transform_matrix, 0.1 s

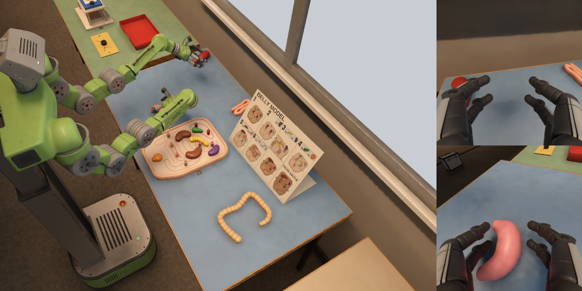R 514 205 32, -35 68 -64, 89 46 0, 63, tips 18 -40 147, 18 39 147, -18 40 147, -18 -39 147. L 821 326 142, 79 -16 -59, -20 -98 0, 66, tips 18 41 147, 18 -41 147, -18 -38 147, -18 37 147. Base. Camera 167 -1018 1316, 30 53 -79, 87 -49 0
right matrix: -0.294 0.888 -0.353 0.514 0.573 0.459 0.679 0.205 0.765 -0.003 -0.644 0.032; gripper: 0.063; thumb: 0.018 -0.040 0.147; index: 0.018 0.039 0.147; middle: -0.018 0.040 0.147; ring: -0.018 -0.039 0.147
left matrix: 0.575 -0.198 0.794 0.821 -0.118 -0.980 -0.159 0.326 0.810 -0.002 -0.587 0.142; gripper: 0.066; thumb: 0.018 0.041 0.147; index: 0.018 -0.041 0.147; middle: -0.018 -0.038 0.147; ring: -0.018 0.037 0.147
base: 0.000 0.000 0.000

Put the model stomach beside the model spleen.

right index: 0.018 0.040 0.147; middle: -0.018 0.027 0.147; ring: -0.018 -0.026 0.147
left ring: -0.018 0.036 0.147
